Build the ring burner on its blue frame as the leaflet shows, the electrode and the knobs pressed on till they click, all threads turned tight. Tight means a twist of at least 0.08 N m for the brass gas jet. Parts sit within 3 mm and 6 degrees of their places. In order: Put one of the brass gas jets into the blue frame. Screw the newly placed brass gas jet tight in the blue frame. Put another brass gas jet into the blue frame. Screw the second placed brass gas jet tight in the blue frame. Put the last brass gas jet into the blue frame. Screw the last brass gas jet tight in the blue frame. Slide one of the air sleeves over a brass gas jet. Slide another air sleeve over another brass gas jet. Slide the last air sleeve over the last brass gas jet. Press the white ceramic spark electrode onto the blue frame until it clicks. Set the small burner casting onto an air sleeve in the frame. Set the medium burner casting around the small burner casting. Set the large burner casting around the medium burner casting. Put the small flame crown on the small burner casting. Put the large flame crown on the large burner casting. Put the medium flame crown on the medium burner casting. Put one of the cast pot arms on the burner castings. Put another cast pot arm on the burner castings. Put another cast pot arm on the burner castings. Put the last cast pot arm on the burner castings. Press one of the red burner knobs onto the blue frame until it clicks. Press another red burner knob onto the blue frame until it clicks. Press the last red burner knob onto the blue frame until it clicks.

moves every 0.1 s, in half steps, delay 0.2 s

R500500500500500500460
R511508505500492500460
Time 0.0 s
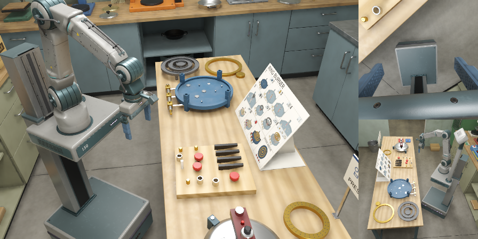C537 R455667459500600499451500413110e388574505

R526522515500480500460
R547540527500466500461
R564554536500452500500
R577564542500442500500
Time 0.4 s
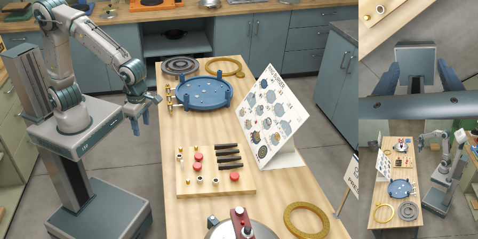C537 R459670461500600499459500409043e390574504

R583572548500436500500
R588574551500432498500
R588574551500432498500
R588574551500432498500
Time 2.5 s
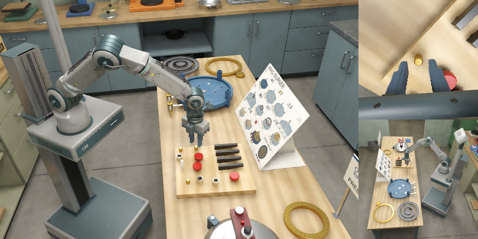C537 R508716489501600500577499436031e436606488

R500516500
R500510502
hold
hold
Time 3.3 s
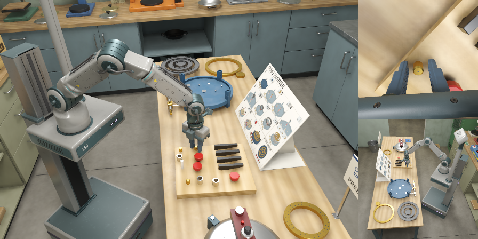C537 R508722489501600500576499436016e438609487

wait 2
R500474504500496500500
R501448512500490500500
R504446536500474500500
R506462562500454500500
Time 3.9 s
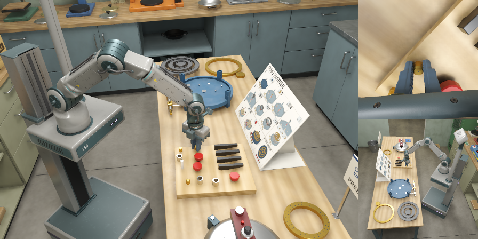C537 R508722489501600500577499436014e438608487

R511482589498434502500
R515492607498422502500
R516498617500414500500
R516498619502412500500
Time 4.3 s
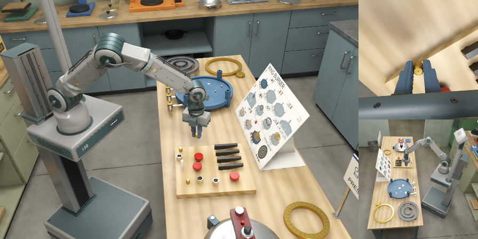C537 R510712501501600500593499463014e437605491

R514496619500412500500
R516496619500412500500
R516498619500412498500
R516498617502414500500
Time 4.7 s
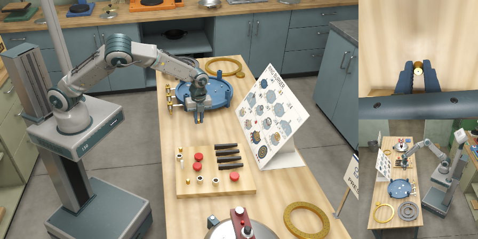C537 R513711525500600500597500525014e442609498

R516496617502414500500
R516496619500412500500
R516498619500412498500
R514498619500412498500
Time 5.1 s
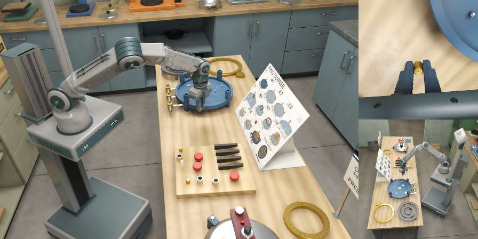C537 R517711550500600500564500577014e450616507

R516498617502412500500
R516496617502412500500
R516498615500414500500
R513496609500420498500
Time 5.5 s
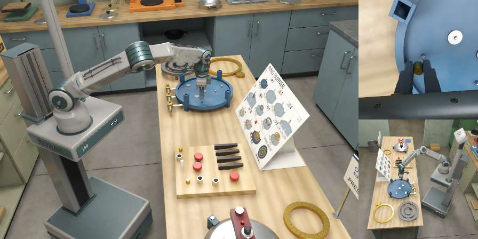C537 R521710575501600500505500600014e456626521

R511498589500434498500
R508498563500452500500
R505500532500474500500
R501500510
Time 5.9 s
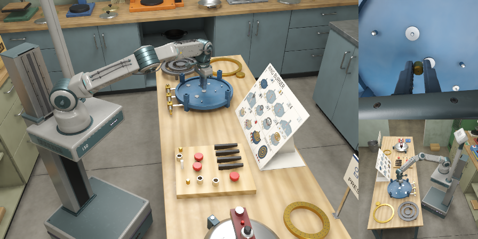C537 R524710597501600500450501587014e459637539

R500498498
hold
R500502500
R500510500
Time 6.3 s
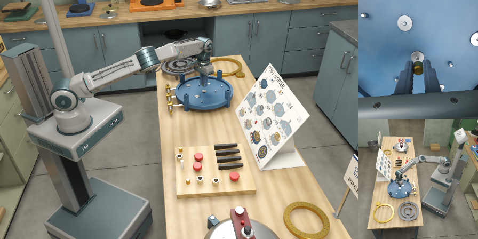C537 R524710602501600500441501580014e459640543

R502518498
R502526498
R502528500
R502524500
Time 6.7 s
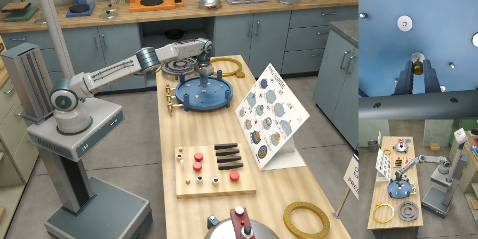C537 R524712601501600500441501581014e459641543

R500518500e506516495
R500510500e504512496
R500506498
hold
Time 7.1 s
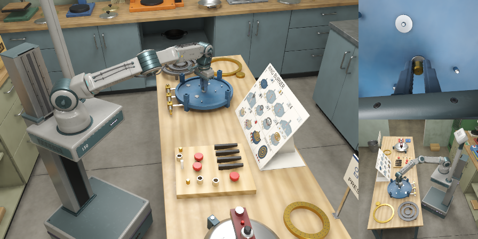C537 R525716602501600500441501581014e460644543

hold
R500502500500522500500
R500502500500548500500
R500502500500580500500
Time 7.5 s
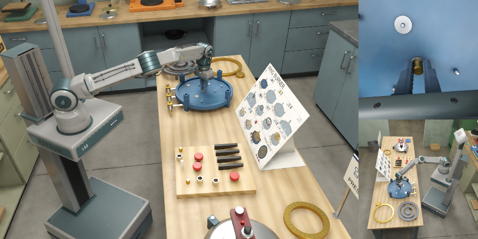C537 R524717601501600500441500581014e460645543

R500502500500602500500
R500502500500614500500
R500502500500614500500
R500502500500614500500
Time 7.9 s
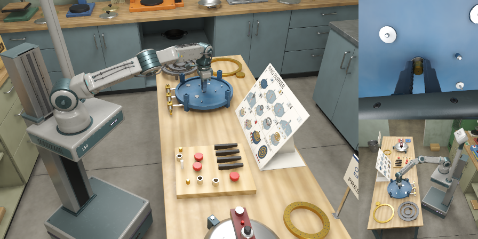C537 R524717602501600500489500599014e459643544

R500502498500616500500e499494506
R500502498500616500500
R500502498500614500500
R500502498498614500500
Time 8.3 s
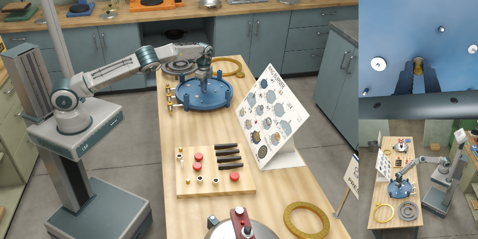C537 R524717602501600500565499576014e458641546

R500502498498616500500
R500502498500616500500
R500502498500614500500
R500502498500614500500
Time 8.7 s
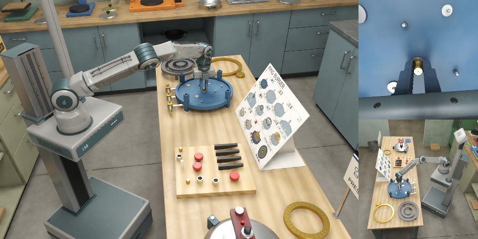C537 R525717602501600500599499513014e457639548

R500502498500616500500
R500502498500616502500e497498510
R500502498500616502500
R500502498500614500500
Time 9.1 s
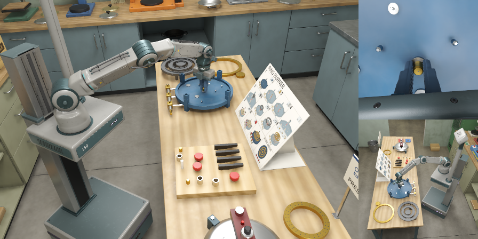C537 R525717602501600500570499428014e455636551

R500502498500614500500
R500502498500616500500
R500502500500616500500
R500502500500614502500
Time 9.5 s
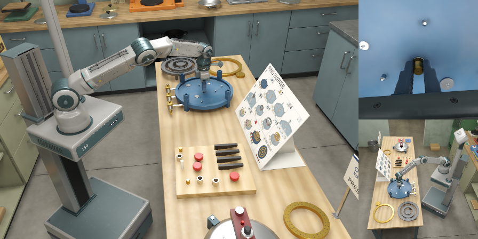C537 R525717602501600500495501400014e454635554

R500502500500610502500
R500502500500592500500e499500508
R500502498500568500511
R500502498500538500500
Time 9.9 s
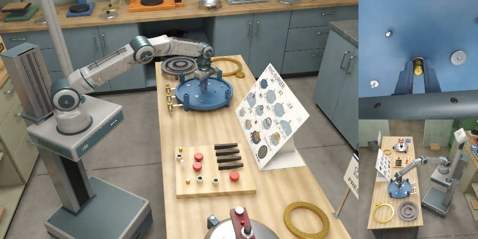C537 R525717602500600501423501436014e452634557

hold
hold
R500498502500496500500
R500498502500476500500
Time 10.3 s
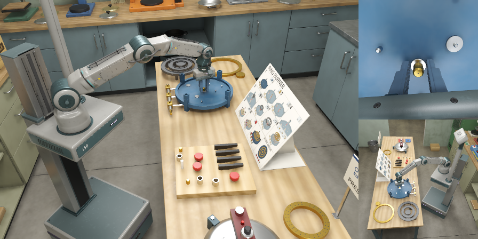C537 R525717601501600500407501464025e452634557

R500500500500450500500
R500500498500422500500
R500500498500400500500
R500500500500388500500
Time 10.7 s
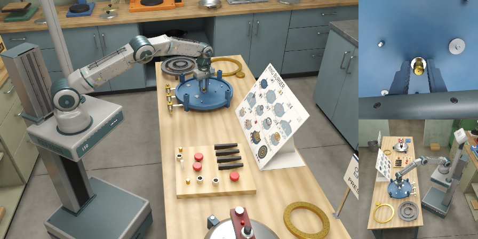C537 R525717602501600500415501448025e452634557

R500500500500384500500
R500500498500384500500
R500498498500386500500
R500498500500386500500
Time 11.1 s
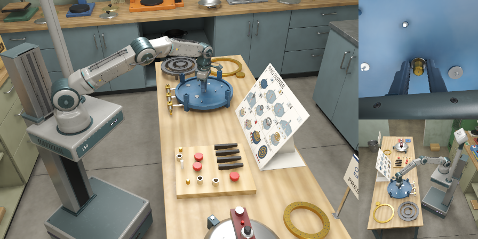C537 R525717602501600500474500403025e454635555

R500500500500386500500
R500500500500384500500
R498500500500384500500
R500500500500384500500e508512481
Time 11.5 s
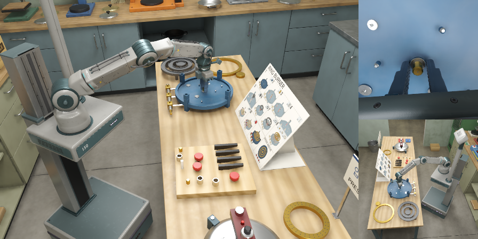C537 R525717602501600500554500416025e455637552

R500500500500386500500
R500500498500386500500
R500500500500384500500
R498500500502384500500
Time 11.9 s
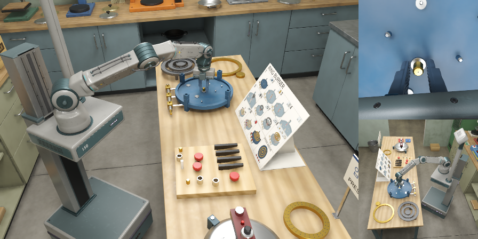C537 R525717602501600500599499483025e457639549

R500500500502386500500
R500498498500386500500
R500500500500386500500
R500500500500386500500
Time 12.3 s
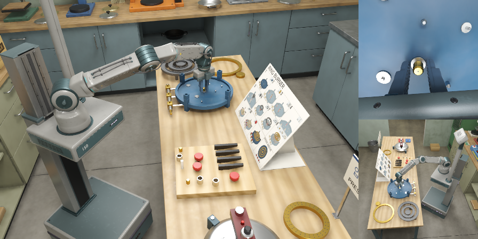C537 R525717601501600500579499561025e458640546

R500500500500384500500
R500498500500384500500e505514487
R500500500500388500500
R500500498500408500500
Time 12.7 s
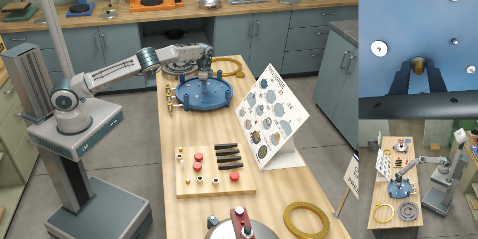C537 R525717601500600500509500600025e459642545

R500500500502434500500
R500498500502464500500
hold
R498500500500498500500
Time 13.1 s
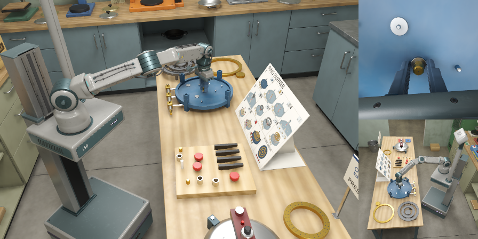C537 R525717601501600500445500584025e460644543

R498500500
R500500500500500500475
hold
hold
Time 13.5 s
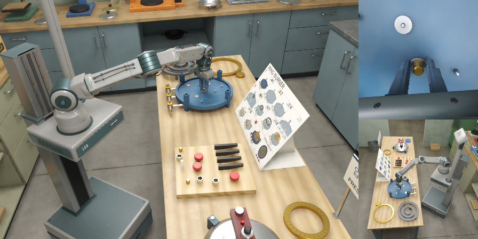C537 R524717601500600500440500580025e460644543

hold
R500500498500504500500
R500500500500524500500
R500500500500548500500
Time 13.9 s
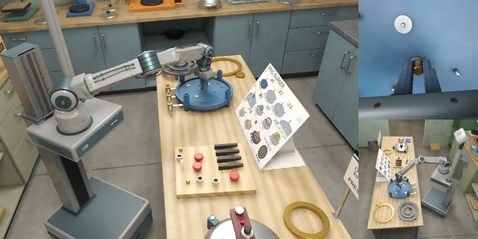C537 R525717602500600500441500580015e460645543

R500500500500578500500
R500500500500602500500
R500500500498612500500e495494507
R500500500498614500500
